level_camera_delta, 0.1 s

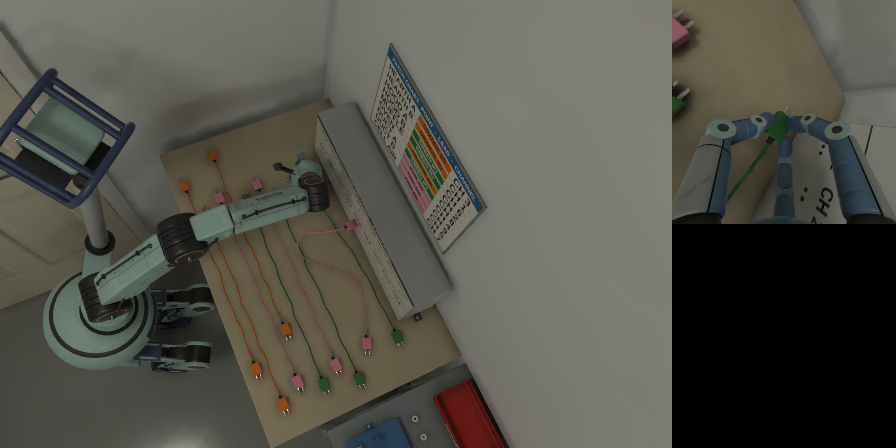R 11 1417 725, -15 71 69, 77 -35 53, 20, tips 0 -20 146, 11 6 143, -18 12 146. Base. Camera 1478, 8 93 35, 100 -8 0

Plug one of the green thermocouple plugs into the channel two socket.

R500489498500513500485t500507497i500500500m506492497
